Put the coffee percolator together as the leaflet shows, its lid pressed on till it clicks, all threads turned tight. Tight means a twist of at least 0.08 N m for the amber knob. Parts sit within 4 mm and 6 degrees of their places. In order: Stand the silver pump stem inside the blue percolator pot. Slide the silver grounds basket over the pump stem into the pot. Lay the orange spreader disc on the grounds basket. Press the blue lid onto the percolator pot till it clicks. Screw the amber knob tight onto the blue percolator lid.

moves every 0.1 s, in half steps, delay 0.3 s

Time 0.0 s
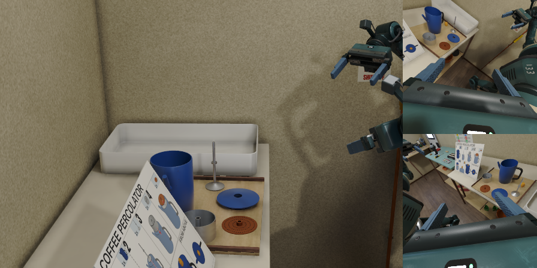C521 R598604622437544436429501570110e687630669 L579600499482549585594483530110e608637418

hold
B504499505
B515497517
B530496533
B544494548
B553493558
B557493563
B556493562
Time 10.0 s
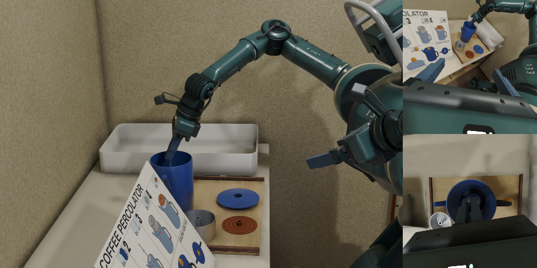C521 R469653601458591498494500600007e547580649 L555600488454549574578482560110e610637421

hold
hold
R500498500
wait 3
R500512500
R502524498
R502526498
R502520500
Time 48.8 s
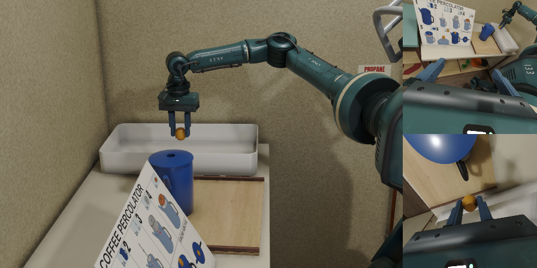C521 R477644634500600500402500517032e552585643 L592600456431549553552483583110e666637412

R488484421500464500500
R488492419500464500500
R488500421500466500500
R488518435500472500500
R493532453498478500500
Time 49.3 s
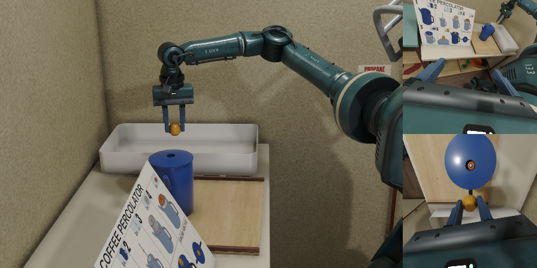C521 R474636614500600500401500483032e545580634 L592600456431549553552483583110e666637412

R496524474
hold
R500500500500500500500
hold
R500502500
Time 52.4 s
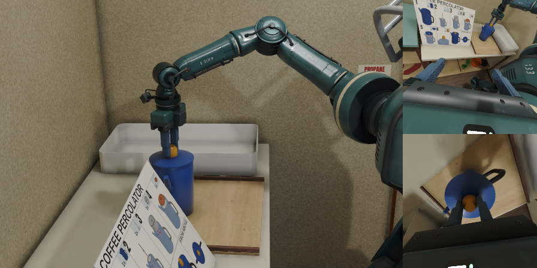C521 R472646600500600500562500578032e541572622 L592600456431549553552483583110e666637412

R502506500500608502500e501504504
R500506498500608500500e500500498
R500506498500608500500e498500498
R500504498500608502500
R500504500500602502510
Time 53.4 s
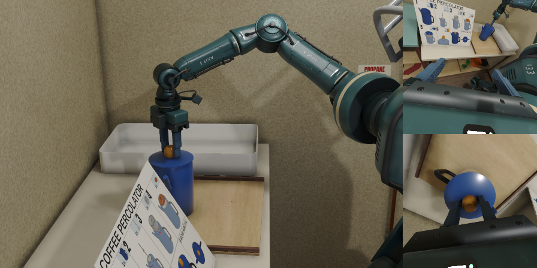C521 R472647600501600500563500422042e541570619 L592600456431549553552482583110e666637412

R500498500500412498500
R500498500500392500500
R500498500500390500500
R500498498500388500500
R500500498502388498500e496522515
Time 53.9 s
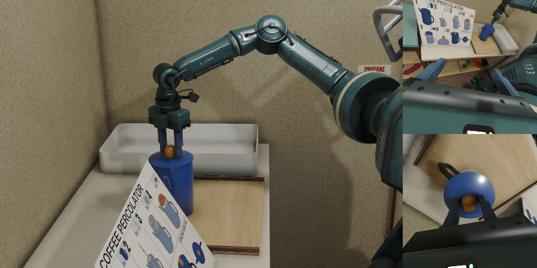C521 R472647600500600500590500456042e542573623 L592600456431549553552483583110e666637412

R500502498502388498500
R498502500500388500500
R500500500500388500500
R500500500502388498500
R500500500502390498500
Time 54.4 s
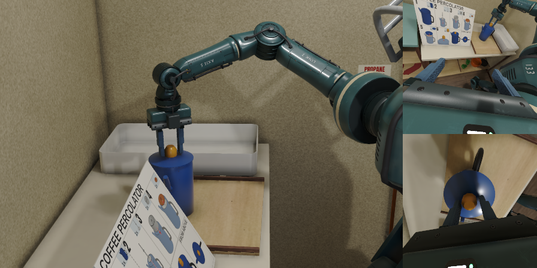C521 R472647599500600500583500556042e541578627 L592600456431549553552483583110e666637412

R500500500500396500500e500518514
R500500500500434500500
R500500500500476500500
hold
R500500500500500500484
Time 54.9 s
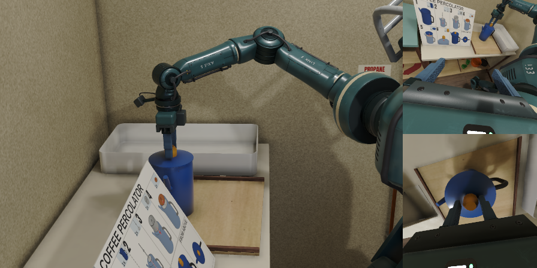C521 R472647600500600500500500600042e541582629 L592600456431549553552483583110e666637412

hold
hold
hold
R500500498500508500500
R500502498498542500500
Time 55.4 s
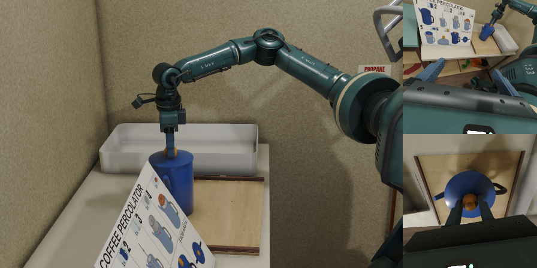C521 R472647600500600501495499600033e541581629 L592600456431549553552483583110e666637412

R500504498498576500490
R500504498500594500500
R500506498500598500500
R500506498498600502500e501492496
R502508498498598502500
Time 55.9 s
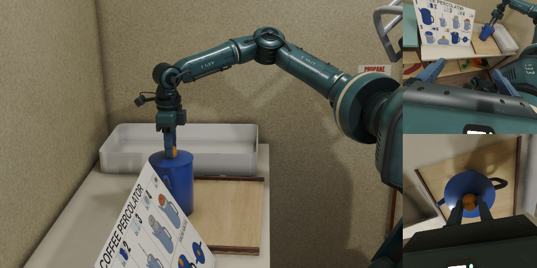C521 R472647600500600500533500595032e541579628 L592600456431549553552483583110e666637412

R500510498500596502500
R500510500500598502500
R500512500498598502500e501492494
R500512500498598502500e501492494
R502512500498598502500e502486490
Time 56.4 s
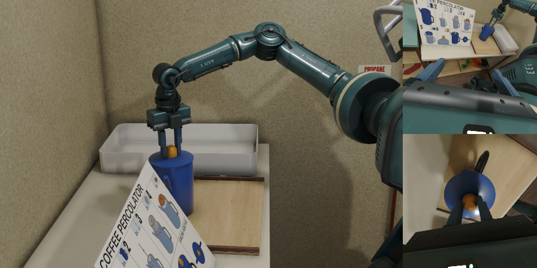C521 R472647600500600501595500532032e541576625 L592600456431549553552483583110e666637412

R502512500500592502500e502488490
R502510502500558500500e501494496
R500510500498522500500
hold
hold
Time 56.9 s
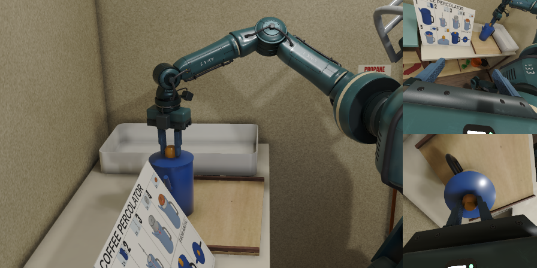C521 R472647599500600501586500450032e541573622 L592600456431549553552483583110e666637412

R498506500
R500500500500502500515
hold
hold
hold
R500492500500500502512
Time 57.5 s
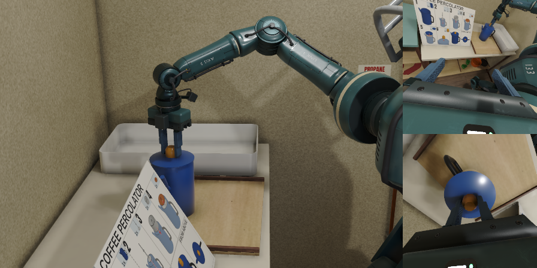C521 R472647599501600501584500446043e541573622 L592600456431549553552483583110e666637412

R502458500
R510424498501500506506
R528422496500500516500
R544440497502500526503
R552452496503500532500
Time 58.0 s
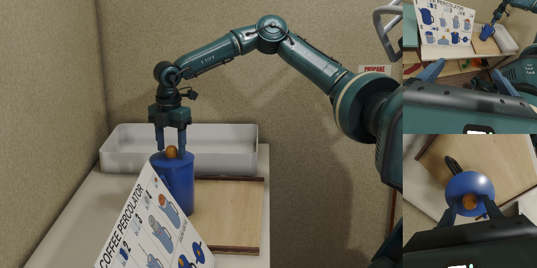C521 R473641599499600501584501446062e545569623 L591600456431549553552483583110e666637412

R554456494501500534500e587474552
R536474495501500520500e554490534
R514492498501500506500e518498511
Re502500500
hold
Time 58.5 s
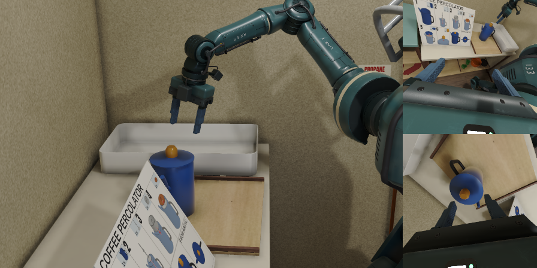C521 R485626598473596503581524446065e565560634 L592600456431549554553483583110e666637412

hold
hold
hold
hold
hold
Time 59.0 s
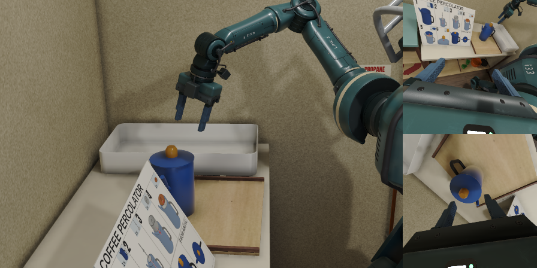C521 R485625598473596503581525446065e565560634 L592600456431549553552483583110e666637412

hold
hold
hold
hold
hold
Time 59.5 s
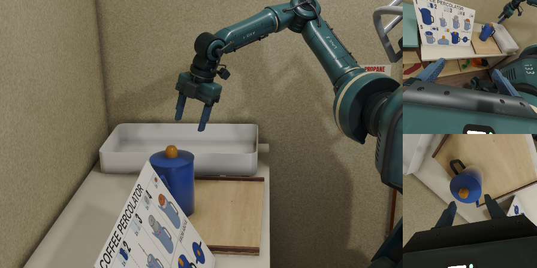C521 R485625598473596503581525446065e565560634 L592600456431549553552483583110e666637412

hold
hold
hold
hold
hold
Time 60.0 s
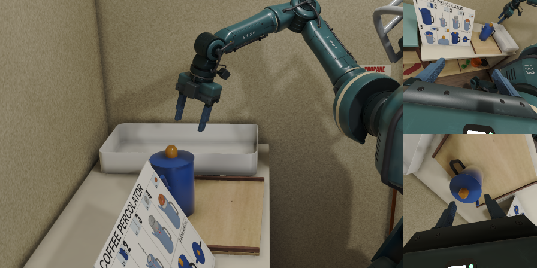C521 R485625598473596503581525446065e565560634 L592600456431549553552483583110e666637412

done
